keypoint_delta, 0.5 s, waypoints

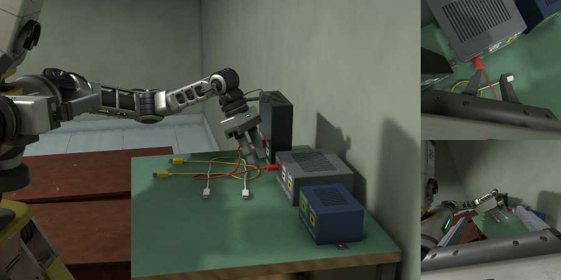R -241 231 813, 42 7 90, 91 -8 -42, 110. L 108 518 1260, 38 89 -25, -55 0 -84, 40. Base. Camera 1462, -1 35 94, 100 2 0

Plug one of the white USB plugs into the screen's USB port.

R500500500 L503514513431492472477492416 B499500500
